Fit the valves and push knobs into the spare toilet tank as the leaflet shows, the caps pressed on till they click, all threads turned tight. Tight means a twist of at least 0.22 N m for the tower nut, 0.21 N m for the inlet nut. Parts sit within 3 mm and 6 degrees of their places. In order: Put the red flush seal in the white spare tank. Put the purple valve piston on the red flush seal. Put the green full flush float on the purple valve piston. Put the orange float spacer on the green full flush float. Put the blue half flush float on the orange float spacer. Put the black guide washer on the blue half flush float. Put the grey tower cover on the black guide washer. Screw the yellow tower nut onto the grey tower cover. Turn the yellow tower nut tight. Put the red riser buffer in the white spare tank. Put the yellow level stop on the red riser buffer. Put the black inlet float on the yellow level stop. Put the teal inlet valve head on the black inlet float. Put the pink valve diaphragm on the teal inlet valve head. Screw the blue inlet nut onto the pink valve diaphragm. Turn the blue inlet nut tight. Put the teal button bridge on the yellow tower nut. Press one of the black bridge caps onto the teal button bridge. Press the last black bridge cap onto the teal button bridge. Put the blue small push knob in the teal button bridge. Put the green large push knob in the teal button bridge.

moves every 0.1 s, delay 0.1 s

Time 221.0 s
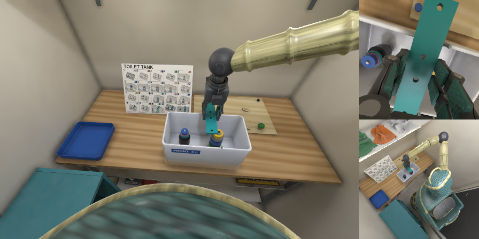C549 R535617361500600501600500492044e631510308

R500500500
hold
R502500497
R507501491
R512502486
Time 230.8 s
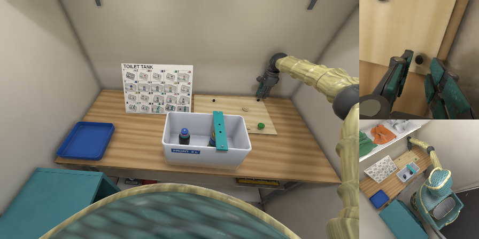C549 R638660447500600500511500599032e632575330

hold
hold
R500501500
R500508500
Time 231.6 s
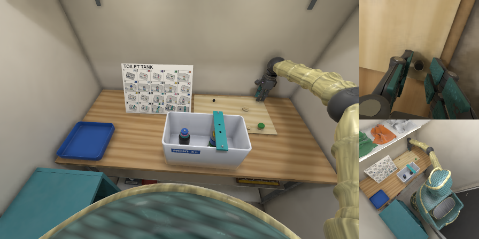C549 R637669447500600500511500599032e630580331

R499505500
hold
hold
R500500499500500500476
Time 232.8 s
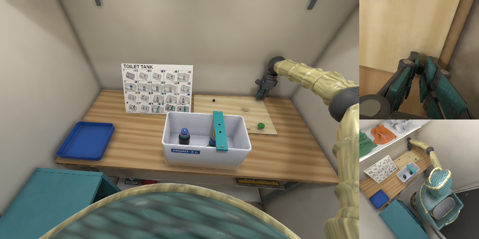C549 R637661447500600500512500599014e632575330

R485456488500511500500
R477461480500516500500
R469469473500518501500
R464476469500519501500
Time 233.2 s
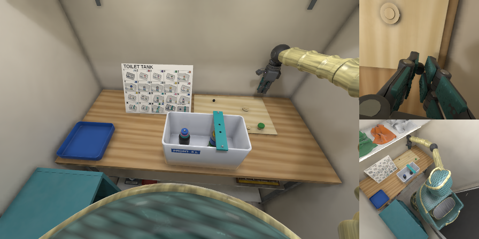C549 R630646441501600501530499595014e638564325

R461482468499519501500
R460484467499519501500
R460485467499519501500
R460484467499519501500
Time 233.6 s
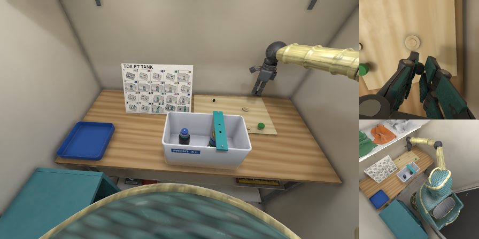C549 R612637425500600501558499581014e647549314

R460484467499519501500
R460484467499519500500
R460484467499519500500
R459484467500519501500
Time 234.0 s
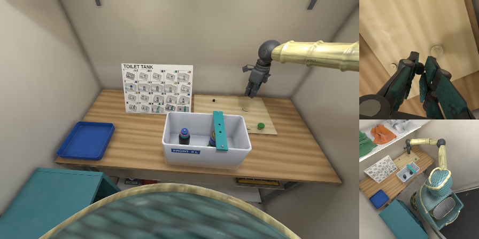C549 R597631413501600500576499565014e649542309

R459484467500519501500
R460484467499519501500
R460485467499519500500
R460485467499519500500
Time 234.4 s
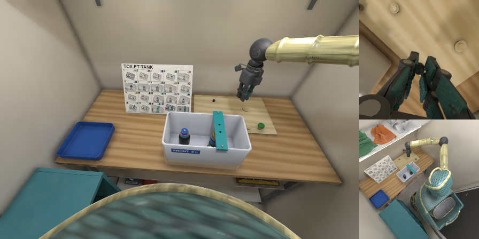C549 R578623396501600501593499538014e647529305

R459486467499519501500
R459486467500519501500
R459488466500519500500
R459490466499518500500
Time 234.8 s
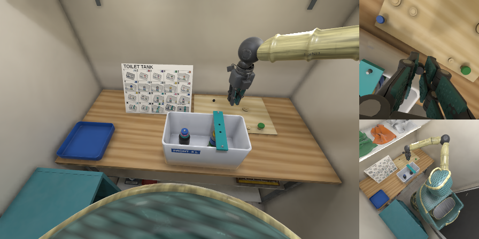C549 R561617382501600501599499510014e643519303

R461493469499516501500
R467496474500512501500
R476502480500507501500
R484505487
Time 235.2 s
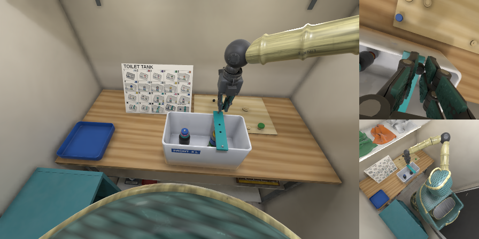C549 R548616370500600501600500492014e637512304

R491505494
hold
hold
hold
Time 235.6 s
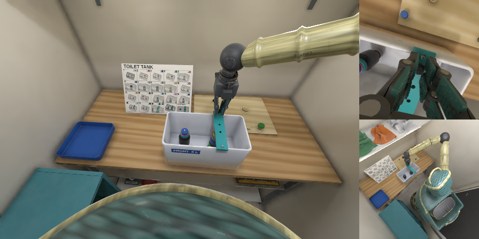C549 R545617368500600500600500492014e636512305

R501502505
R503505509
R503506508
R502506505
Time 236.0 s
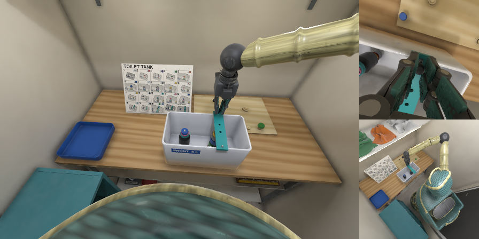C549 R546619371500600500600500492014e636513306

R500507502
R500507501
R500505500
hold
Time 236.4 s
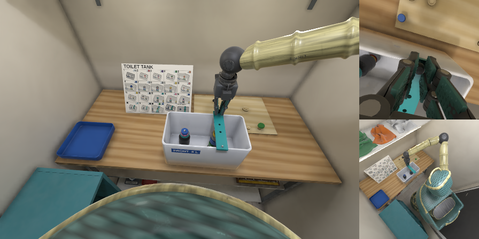C549 R546621372500600500600500492014e636515307

hold
hold
R499503500
R500506500
R500508500
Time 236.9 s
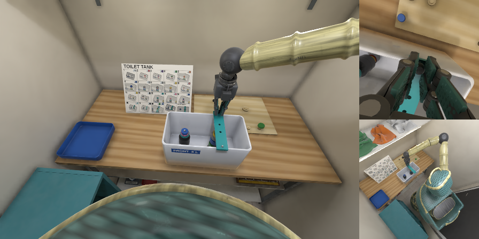C549 R546622372500600500600500492014e635515307

R500511500
hold
hold
R500504500
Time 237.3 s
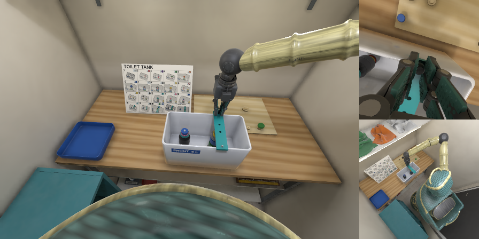C549 R546622372500600501600500492014e635515308

R500499500
R500498500
hold
hold
R500500500
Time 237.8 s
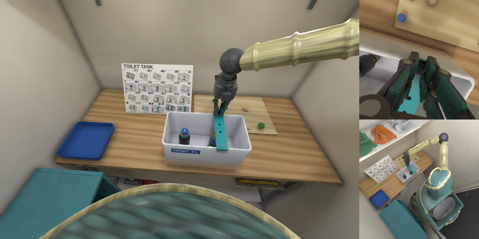C549 R546622372500600500600500492014e635515307

hold
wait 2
R500500499500500500514
hold
hold
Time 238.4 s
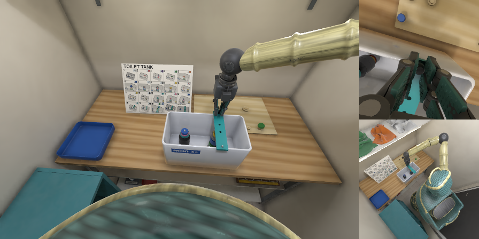C549 R546622371500600501600500492019e636515307

R499499500
R499495502
R500485505500498500500
R502480513500496500503
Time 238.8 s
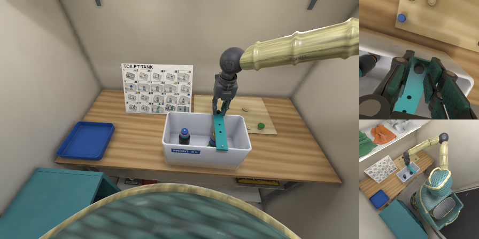C549 R546619372500600500600501493028e636514306

R506488529500493499500
R508501542499491499500
R508513548499490500500
R508518549500489500500
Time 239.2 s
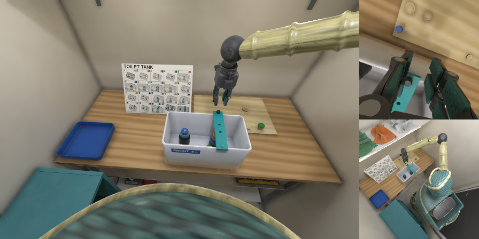C549 R549618388500600499600500506031e633519312

R509520547501489500500
R509522546501489500500
R509524546501489500500
R508525547501489499500
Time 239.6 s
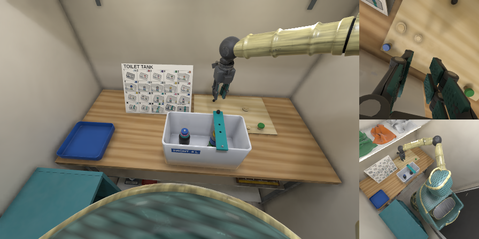C549 R553628408499600499598501522031e627530323

R508524546501489499500
R508523546501489500500
R508523546501489500500
R508526544501489500500
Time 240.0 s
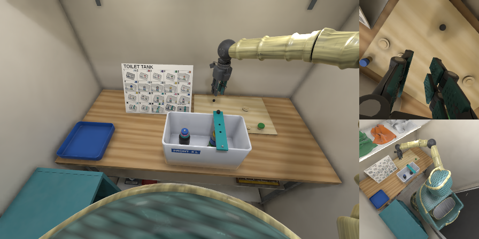C549 R557638429500600499593501537031e619543333

R507530542502488500500
R506533537502489499500
R505536527501492499500
R503535517501495499500
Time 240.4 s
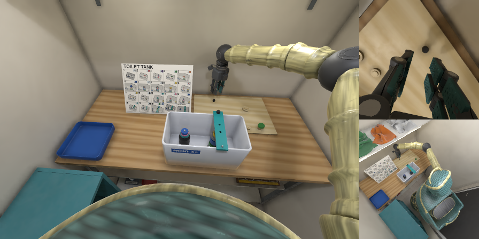C549 R559649443500600499587501550031e612555340

R501528508
R500519503
hold
R499502500
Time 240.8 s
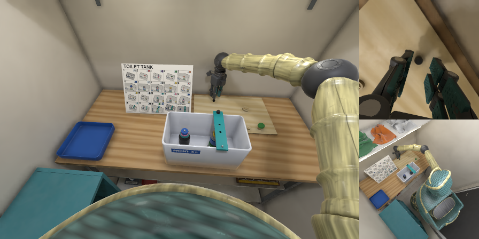C549 R560660446500600499585500553031e608564343

hold
hold
R500509499
R501518498
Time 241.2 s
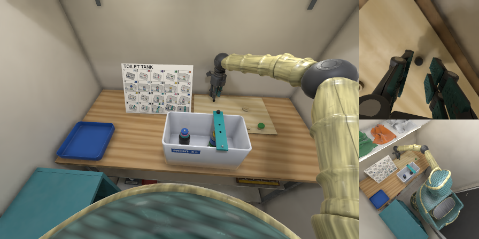C549 R560662446500600500585500552031e608565343

R500522499
R500519500
R500511499
R500505499
